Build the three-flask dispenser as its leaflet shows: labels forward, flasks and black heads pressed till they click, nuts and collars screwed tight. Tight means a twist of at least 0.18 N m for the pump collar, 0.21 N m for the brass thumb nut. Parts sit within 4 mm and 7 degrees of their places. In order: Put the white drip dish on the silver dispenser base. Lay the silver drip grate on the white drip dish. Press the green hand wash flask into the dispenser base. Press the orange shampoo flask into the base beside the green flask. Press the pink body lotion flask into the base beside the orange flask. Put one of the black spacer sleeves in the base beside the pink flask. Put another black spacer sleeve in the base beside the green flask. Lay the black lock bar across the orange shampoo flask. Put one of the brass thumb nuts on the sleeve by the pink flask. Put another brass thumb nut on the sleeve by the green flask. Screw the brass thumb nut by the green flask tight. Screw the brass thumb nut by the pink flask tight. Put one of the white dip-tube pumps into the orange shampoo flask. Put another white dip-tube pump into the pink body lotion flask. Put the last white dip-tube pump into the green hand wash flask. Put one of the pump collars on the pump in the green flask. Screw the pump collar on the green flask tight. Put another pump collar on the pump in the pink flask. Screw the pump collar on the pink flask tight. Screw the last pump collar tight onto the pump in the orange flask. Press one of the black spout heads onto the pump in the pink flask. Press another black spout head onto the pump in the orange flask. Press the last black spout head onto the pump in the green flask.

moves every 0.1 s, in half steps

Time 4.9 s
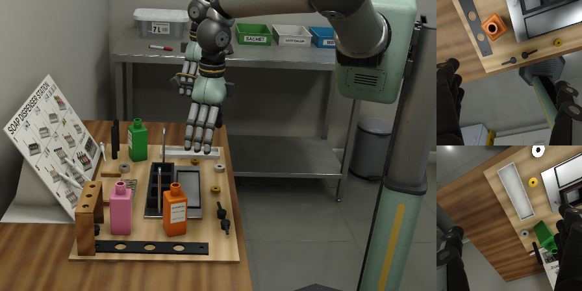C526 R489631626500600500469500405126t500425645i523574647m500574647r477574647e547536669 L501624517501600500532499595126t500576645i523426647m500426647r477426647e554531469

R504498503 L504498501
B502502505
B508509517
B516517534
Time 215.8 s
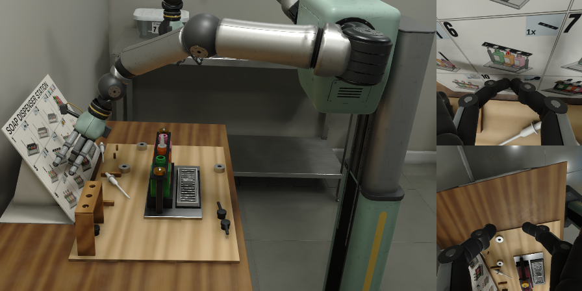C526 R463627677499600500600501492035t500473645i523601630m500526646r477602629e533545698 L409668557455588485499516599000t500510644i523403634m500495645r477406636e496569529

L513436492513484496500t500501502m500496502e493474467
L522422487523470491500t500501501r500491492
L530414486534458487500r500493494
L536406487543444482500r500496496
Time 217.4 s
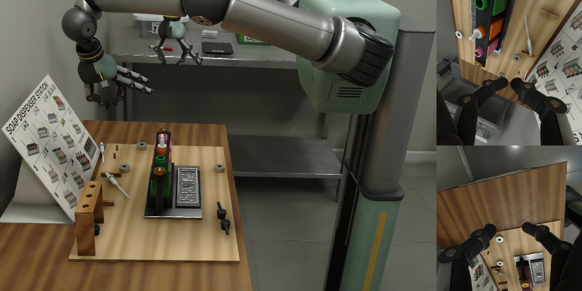C526 R463627677500600500600500492035t500473645i523601630m500526646r477602629e533545698 L438620549523589540412537469003t500511645i523398629m500491647r477397629e498544499

L544500486504436442500e497514493
L544500486500442441500e496514497
L544500486497442439500e494520499
L542502488495444437500e494524499
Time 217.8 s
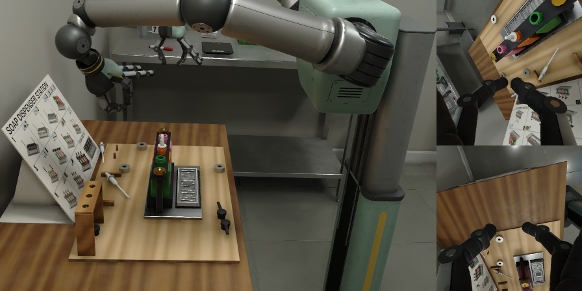C526 R464627677499600500600501492035t500473645i523601630m500526646r477602629e533545698 L447620546540575553458566438003t500511645i523398629m500491647r477397629e497547496

L542502486492448432500e494520497
L542502486488452430500e497518493
L544502488486454429500e495524491
L544502488484458429500e496526485
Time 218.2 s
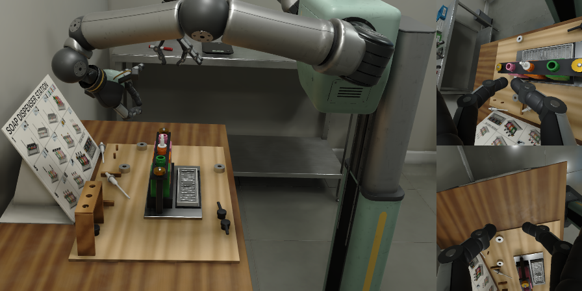C526 R463627677499600500600501492035t500473645i523601630m500526646r477602629e533545698 L456620544554556563519565426003t500511645i523398629m500491647r477397629e497551493

L542502486482462427500e499528478
L542502486480468426500e499528476
L542504488478472426500e500532474
L540502490477476432500e503528476
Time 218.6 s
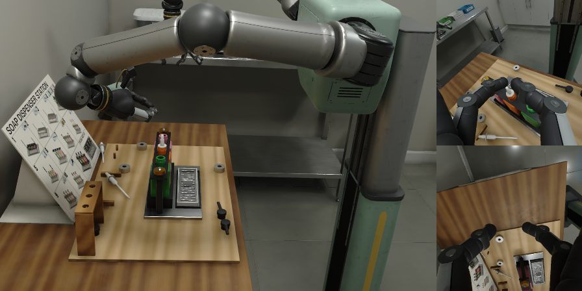C526 R463627677499600500600501492035t500473645i523601630m500526646r477602629e533545698 L464620541564534569563528428003t500511645i523398629m500491647r477397629e497556486

L536502491480482439500e503530478
L525500493486490458500e502522484
L517500494492494475500e501516490
L508498497496496487500e502510498
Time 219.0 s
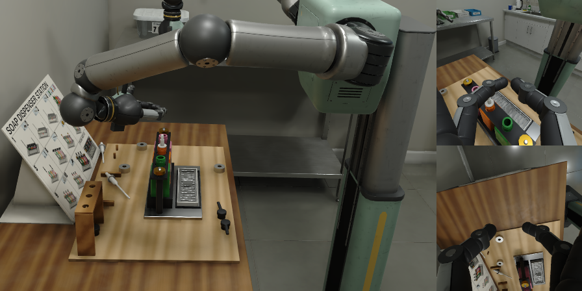C526 R464627677499600500600501492035t500473645i523601630m500526646r477602629e533545698 L469620540567522571572502431003t500511645i523398629m500491647r477397629e498560481

Le496508501
hold
hold
R498498486500498500500t500504500m500497500 L507498493501502510500t500503500m500497500e506494489
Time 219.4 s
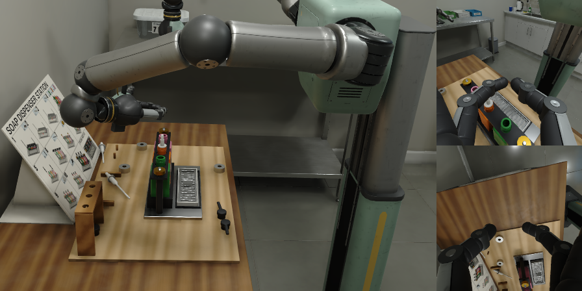C526 R463627677499600500600500492035t500473645i523601630m500526646r477602629e533545698 L469620540567522571572502431003t500511645i523398629m500491647r477397629e498560481

R494498471500496500500t500505500m500496500 L514498486503506521500t500507500m500493500e512484469
R486496443498492500500t500505500m500496500 L522496471507510539500t500509500m500491500
R477496420498488498500t500505500m500496500 L530496460508516556500
R470498401498484498500t500505500m500496500 L537494451508526570500
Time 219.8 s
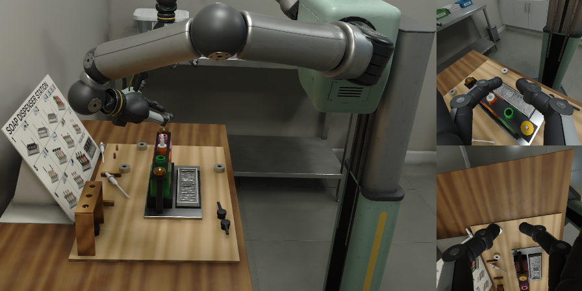C526 R459627663501600499600499499025t500478645i523601630m500521646r477602629e527542693 L474620534563540566560528425019t500519645i523398629m500482647r477397629e503553470

R465498388496482497500m500496500 L544496446507534578500
R466502384494480497500t500507498i500500499m500490497r500499501 L546498444507542582500e561418452
R465506388494482499500t500501500i500501499m500500501r500500499 L546502444503548577500e559438458
R464518388496482499500t500504499m500496499 L546508446498552572500e554460459
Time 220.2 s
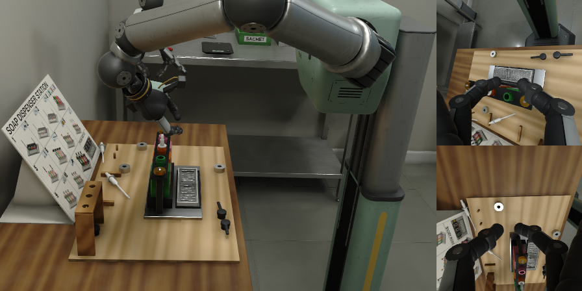C526 R451629638503600496599498513015t500483644i523599632m500516646r477601631e513539680 L483621522548572551508554416022t500520645i523398629m500481647r477397629e517537457

R464530388496482499500t500498501m500502502r500501499 L546514448494558568500e551482455
R464542386494482499500i500504497m500501501 L548518448491564565500e547500452
R464548386494480499500r500503498 L548520448487568561500e543512454
R464552386496480499500i500502498m500501500r500503497 L546520446482572556500e542502462
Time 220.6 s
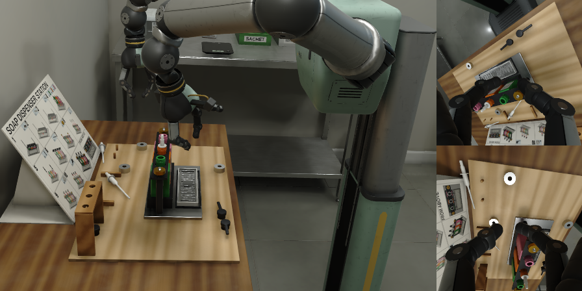C526 R442639613506600494596496528017t500482645i523602629m500516647r477601630e499543661 L492626510526593527445537425022t500520645i523398629m500481647r477397629e529536445

R464552388496482501500r500502498 L546522448479572549500e540490475
R464552388494482501500r500501499 L541518455476564541500
R464552388494480501500 L536516463477554533500
R463550392494482501500 L525510477483538522500
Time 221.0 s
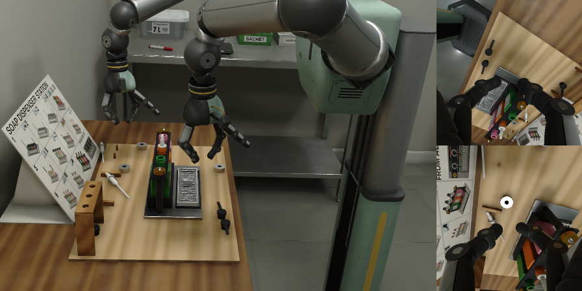C526 R434650588507599491591497542018t500481645i523603629m500517647r477603629e489552638 L500630500504600505411506455022t500520645i523398629m500481647r477397629e538534440

R466554398494484501500 L516506486488524510500
R473552417496486501500 L507502495493512505500
R480552439498490502500 L504500501
R489550466498494502500
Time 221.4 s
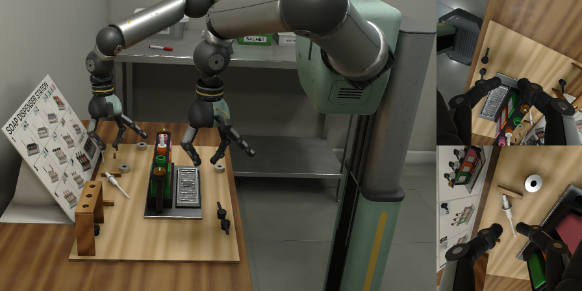C526 R428662571509599489587498550018t500481645i523603629m500517647r477603629e487564615 L500631498500600501408501462022t500520645i523398629m500481647r477397629e539533440

R498550488
R502544500
R504540503
R504528503
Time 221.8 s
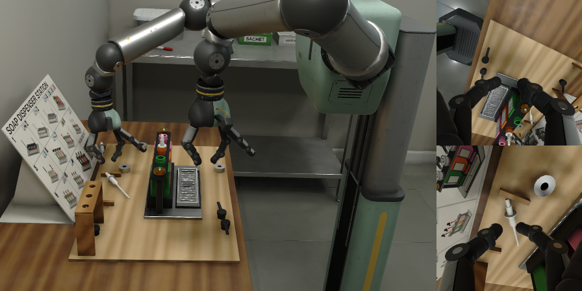C526 R428672570508599489586498550018t500481645i523603629m500517647r477603629e487572610 L501631499500600501408501462022t500520645i523398629m500481647r477397629e539533440

R504516503
hold
hold
hold
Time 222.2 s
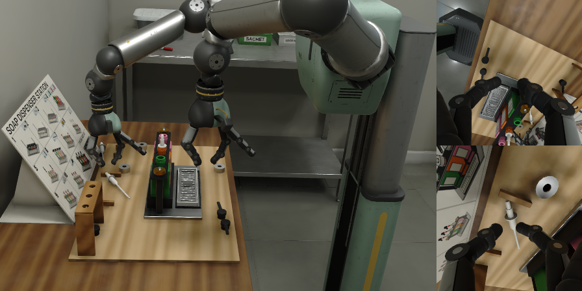C526 R428673570508599489586499550018t500481645i523603629m500517647r477603629e488573609 L501631499501600501408501462022t500520645i523398629m500481647r477397629e539533440

hold
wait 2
L501498504
R505498505 L501498506
hold
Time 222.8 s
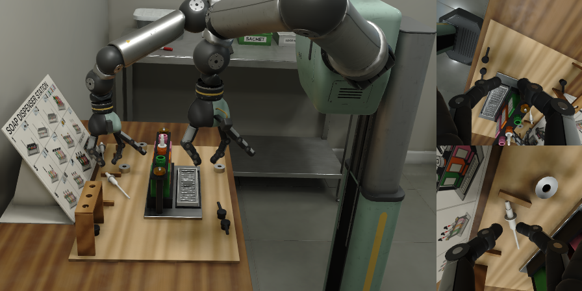C526 R428673570508599489586499550018t500481645i523603629m500517647r477603629e487573610 L500631499501600501408501462022t500520645i523398629m500481647r477397629e538533441

hold
hold
hold
R504508503
R504518503
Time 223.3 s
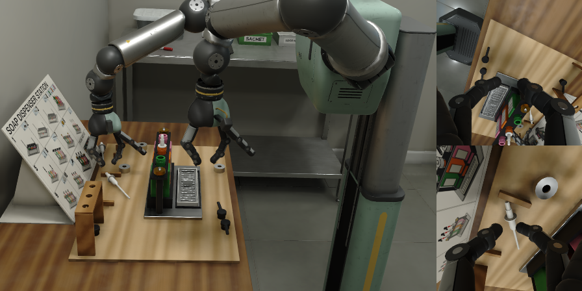C526 R428674570508599489586499550018t500481645i523603629m500517647r477603629e487574609 L500631499501600501408501462022t500520645i523398629m500481647r477397629e538533441

R504530503
R504536503
R506538501
R504532503t500502500m500498500
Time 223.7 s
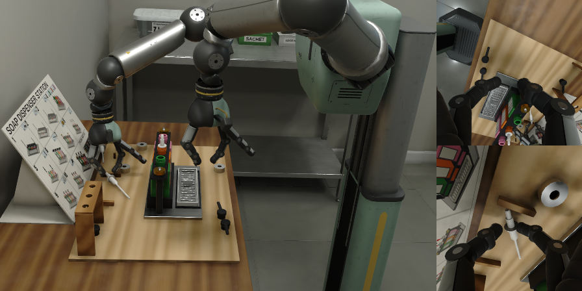C526 R428682570508599489586498550018t500481645i523603629m500517647r477603629e489580606 L500631499501600501408501462022t500520645i523398629m500481647r477397629e538533441

R503522505t500505500m500495500
R506514503t500505500m500495500
Rt500505500m500495500
R504500503t500503499i500499501m500496499
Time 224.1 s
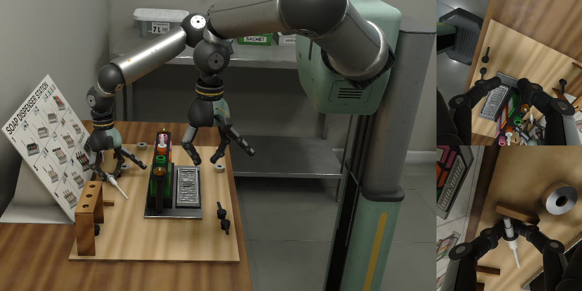C526 R428685570508599489586499550009t500486645i523603629m500513647r477603629e489583605 L500631499501600501408501462022t500520645i523398629m500481647r477397629e538533441

Rt500507497i500496503m500489495r500496503
Rt500511495i500494505m500483492r500494505
Rt500512495i500494505m500481491r500494505
Ri500494505r500494505
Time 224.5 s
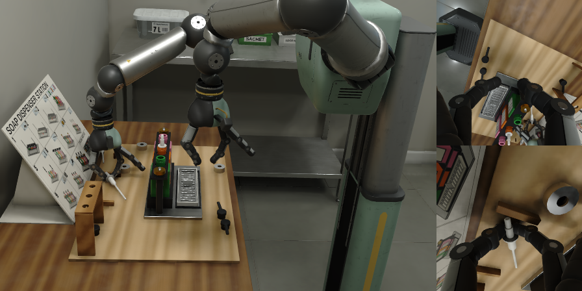C526 R427685570508599489586499550006t500488644i523598633m500511646r477598633e489583604 L500631499501600501408501462022t500520645i523398629m500481647r477397629e538533441

R505496505i500494505r500494505
R505488505i500493505r500493505
R503478505i500493504r500493504
R504458503i500495503r500494504
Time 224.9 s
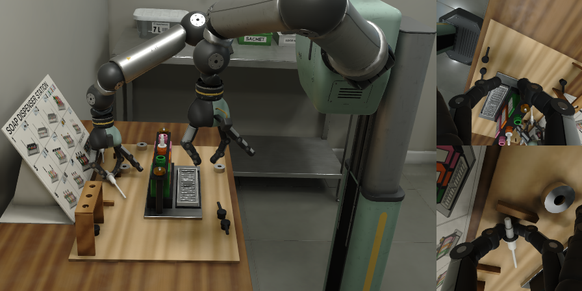C526 R427683570508599489586499550005t500488644i523589639m500511646r477589639e489582606 L500631499501600501408501462022t500520645i523398629m500481647r477397629e538533441

R506440501i500494503r500494504
R506426503i500493504r500494503
R503414505r500497501
R503410505i500495502r500499501
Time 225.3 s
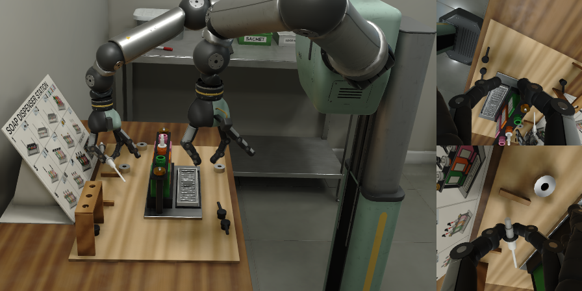C526 R427668570508599489586499550005t500488644i523582643m500511646r477582643e487570611 L500631499501600501408501462022t500520645i523398629m500481647r477397629e538533441

R506410503499502496500r500497501
R512412504497512492500i500497501r500497501
R516412504496526487500r500499500
R521412509497542477500r500498501
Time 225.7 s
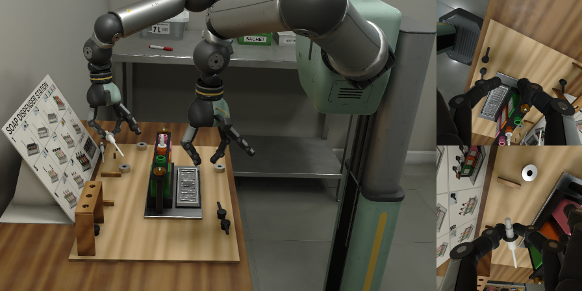C526 R429649570512598486591495542005t500488644i523578645m500511646r477580644e488558614 L500631499501600501408501462022t500520645i523398629m500481647r477397629e538533441

R527412510496556469500e506472485
R533412509497564463500e508468485
R537414511500568458500e509462491
R537420509504568456500e507466495
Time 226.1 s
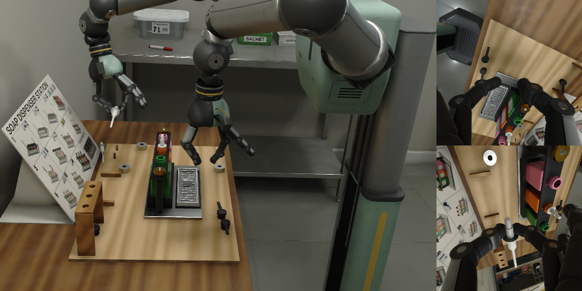C526 R435630571528593475596471498005t500488644i523578645m500511646r477579645e489550614 L500631499501600501408501462022t500520645i523398629m500481647r477397629e538533441

R539432512507566452500e508470499
R537452511509562451500e504486503
R537468511514562447500e499498506
R537486511516558446500e496510514
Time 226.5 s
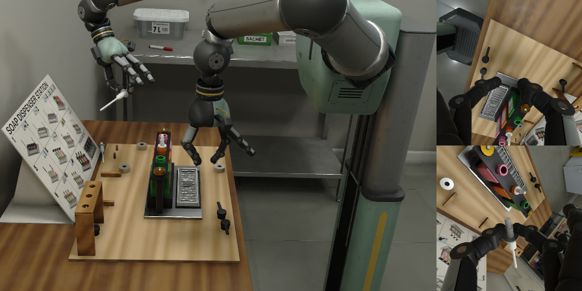C526 R443619573545581464567442453005t500488644i523578645m500511646r477579645e490545616 L501631499501600501408501462022t500520645i523398629m500481647r477397629e538533441

R537496511518556446500e493516523
R537502511522552445500e492520527
R537502509524550443500e492522529
R537502509527548441500e492526529
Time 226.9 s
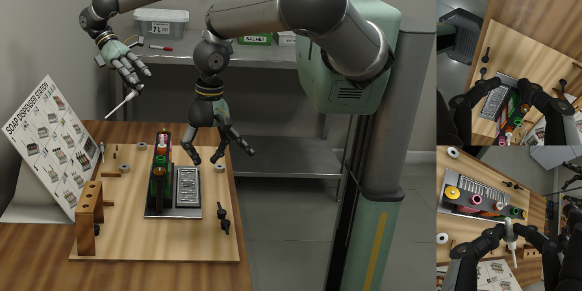C526 R450618575560566454515435426005t500488644i523578645m500511646r477579645e489548622 L500631499501600501408501462022t500520645i523398629m500481647r477397629e538533441

R535500509529544439500e490528529
R537502509531540436500e494530527
R537502507531538436500e494534529
R535502507533534436500e495536532
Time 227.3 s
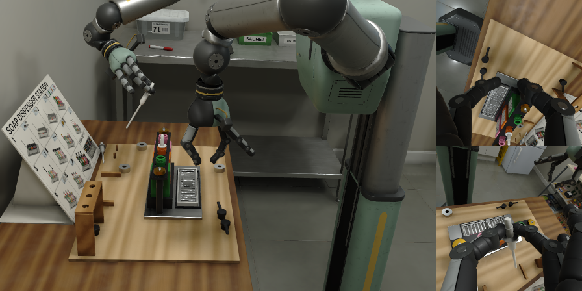C526 R458618576571546447464458417005t500488644i523578645m500511646r477579645e488553630 L500631499501600501408501462022t500520645i523398629m500481647r477397629e538533441

R535502509535528436500e496536530
R535502509535522440500e496534526
R529500506529518450500e499530522
R521500505521512463500e497526520
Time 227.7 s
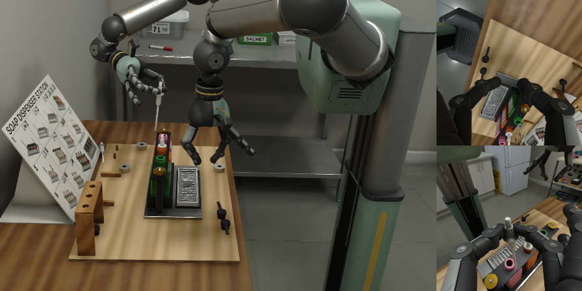C526 R464619577577527442440501420005t500488644i523578645m500511646r477579645e488559637 L500631499501600501408501462022t500520645i523398629m500481647r477397629e538533441

R514498504511506477500e499518510
R508500503505502491500e497512504
Re500506498
R502498500500500500500
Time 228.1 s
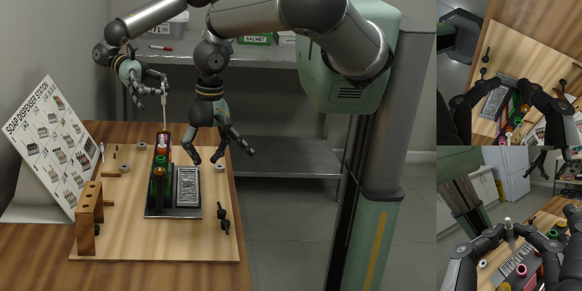C526 R466619577578522442439512422005t500488644i523578645m500511646r477579645e488561639 L500631499501600501408501462022t500520645i523398629m500481647r477397629e538533441

hold
L504500503
R504502501497500504500
R506506501495500505500
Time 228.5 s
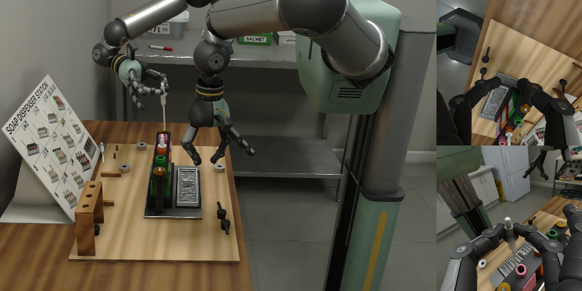C526 R465619577578522442439511422005t500488644i523578645m500511646r477579645e488561639 L500631499501600501408501462022t500520645i523398629m500481647r477397629e538533441

R506510501495500507500e501510510
R504514499495500507500e504514513
R504520499495500505500e499520508
R504526501e497522495
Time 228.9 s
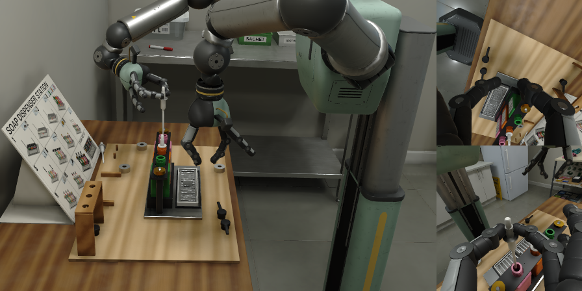C526 R466623577577524441439505421005t500488644i523578645m500511646r477579645e488563642 L501631499501600501408501462022t500520645i523398629m500481647r477397629e538533441

R504534501e496526487
R504544501e495532481
R504548501
R502548502500500502500
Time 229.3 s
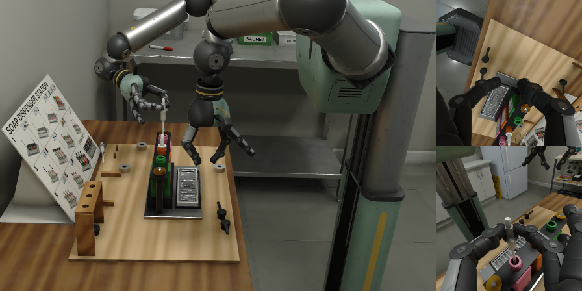C526 R466632577577523441438505421005t500488644i523578645m500511646r477579645e487569640 L500631499501600501408501462022t500520645i523398629m500481647r477397629e538533441

R504550503
R504550503
R504548501
R504546501
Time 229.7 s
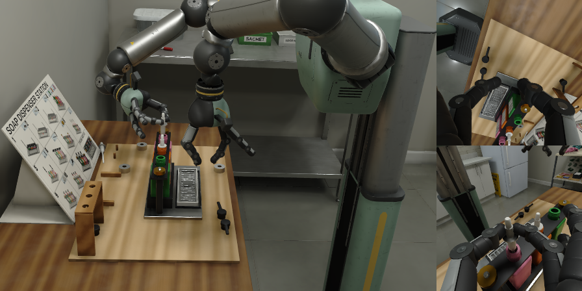C526 R466643577577524441438504421005t500488644i523578645m500511646r477579645e487576636 L501631499501600501408501462022t500520645i523398629m500481647r477397629e538533441

R504540501
R504528501
R502518502e503522496
R502510502
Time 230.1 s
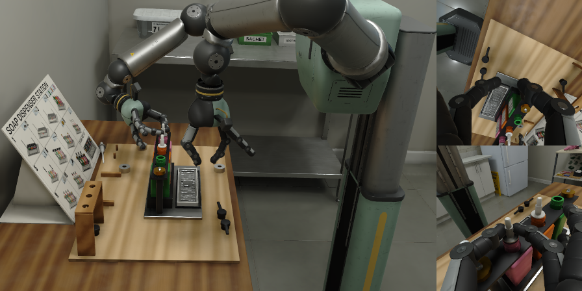C526 R466650576577524441439504421005t500488644i523578645m500511646r477579645e487582634 L500631499501600501408501462022t500520645i523398629m500481647r477397629e538533441

hold
R504500501
hold
hold
Rt500508496m500486494
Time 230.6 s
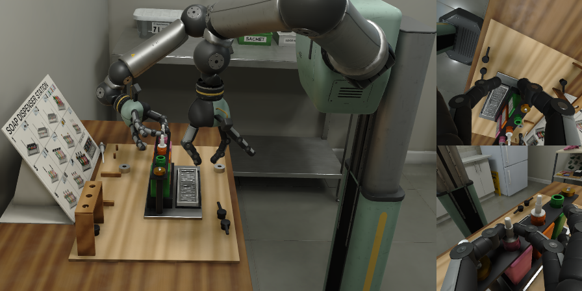C526 R466650577577524441438504421005t500488644i523578645m500511646r477579645e488583635 L501631499501600501408501462022t500520645i523398629m500481647r477397629e538533441

Rt500503499m500495498
Rt500499500m500501500
hold
Rt500499500
Rt500499500m500501500
